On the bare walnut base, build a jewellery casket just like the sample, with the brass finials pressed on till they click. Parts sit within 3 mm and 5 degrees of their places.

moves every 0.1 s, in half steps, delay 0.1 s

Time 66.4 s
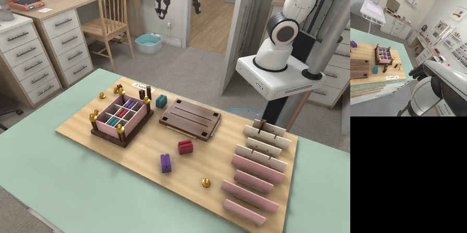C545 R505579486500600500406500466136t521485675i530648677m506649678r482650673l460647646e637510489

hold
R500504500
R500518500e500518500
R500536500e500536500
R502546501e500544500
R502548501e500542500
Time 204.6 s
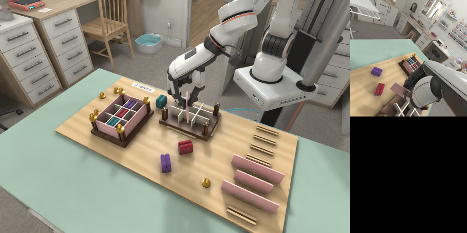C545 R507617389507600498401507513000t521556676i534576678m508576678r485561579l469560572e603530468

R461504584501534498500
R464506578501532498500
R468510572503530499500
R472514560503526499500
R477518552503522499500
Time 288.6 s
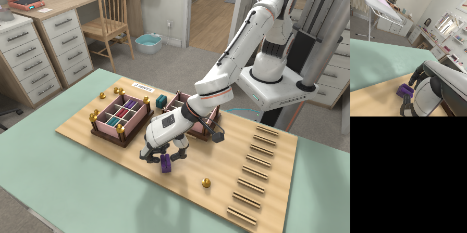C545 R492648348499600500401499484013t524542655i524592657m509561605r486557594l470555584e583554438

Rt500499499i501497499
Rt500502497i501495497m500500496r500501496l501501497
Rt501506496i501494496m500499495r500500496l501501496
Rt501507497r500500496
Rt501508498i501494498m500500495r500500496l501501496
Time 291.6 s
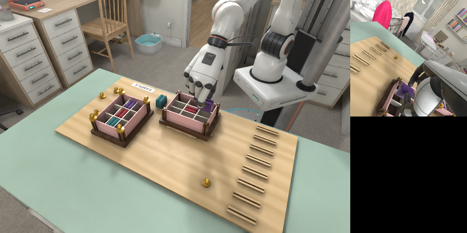C545 R528627396498600503450502413013t525542654i525589656m509564589r486560580l469559572e616525486

R501508503501498498500
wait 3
Rr500501499l501499502
hold
hold
Rl501500502
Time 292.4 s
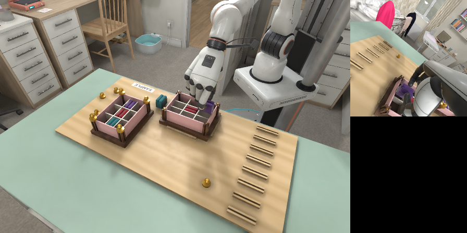C545 R528629396499600504452503413013t525542654i525589656m509564589r486561580l469558574e615526486

hold
Rl501500502
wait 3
R501500503499500502500
R498502503495500504500
R498506503
R500510504496502502500
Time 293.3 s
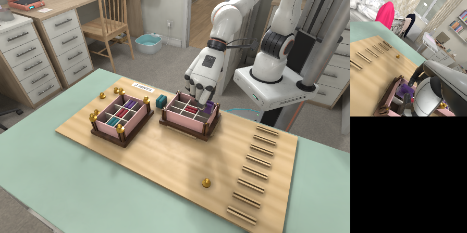C545 R528630396497600502452500413013t525542654i525589656m509564589r486561579l469558575e616525486

R501514503
R502514501
R502516501
R502514501
R499512502
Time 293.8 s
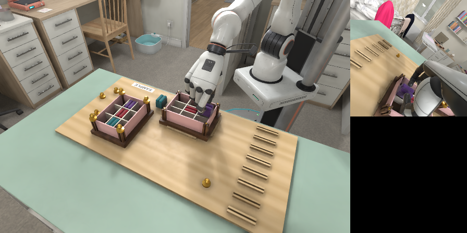C545 R528634396497600501451499413013t525542654i525589656m509564589r486561579l469558575e615526485

R499510502
hold
hold
hold
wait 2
R502510501499498502500
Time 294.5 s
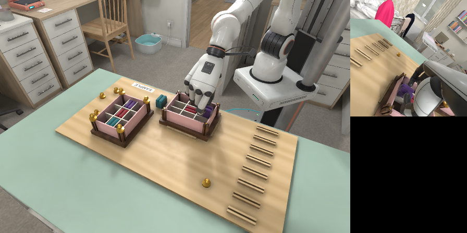C545 R528635396497600501451499413013t525542654i525589656m509564589r486561579l469558575e614526485

R502522501501498503500
R502526504
R501520503
R501512503
hold
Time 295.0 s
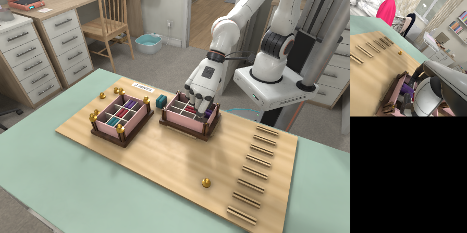C545 R528641396496600502452499412013t525542654i525589656m509564589r486561579l469558575e612526483

R501498503499500502500
hold
hold
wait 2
R500500500
hold
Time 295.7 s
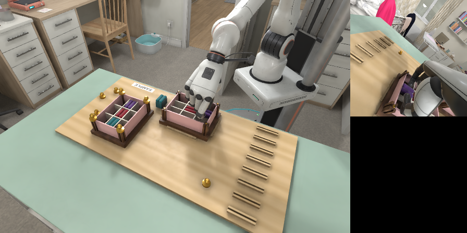C545 R528641397495600501452499412013t525542654i525589656m509564589r486561579l469558575e612526484

hold
hold
Rt500504499i500497499l500500501
Rt501500500i500499500l500500501
Rt500499500i500501500l501500500
Rt500498500i500502500l501500500
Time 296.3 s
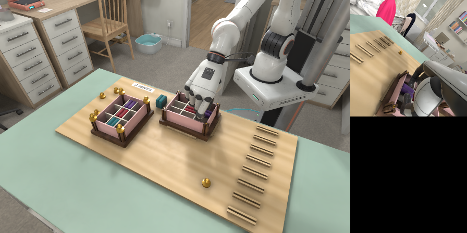C545 R528641396495600501452499412014t525541655i525589657m509564589r486561579l469558576e612526483

Rt500498500
Rt500498500i500502500
hold
Rt500499500
hold
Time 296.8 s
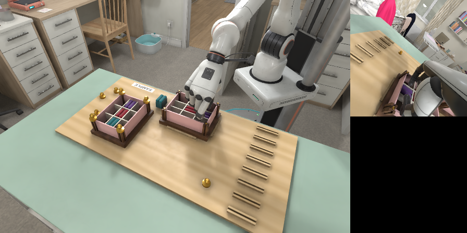C545 R528641396495600501452499412018t524538654i525592657m509564589r486561579l469558575e612526483

Rt500499499
hold
hold
R501482503t499494500i499506499m500499504r500499502l501499502
R494464506t498488506i498511503m500499508r501495505l501498505
R473458519501500503500t496490508i498511505m500499508r500497509l501498505
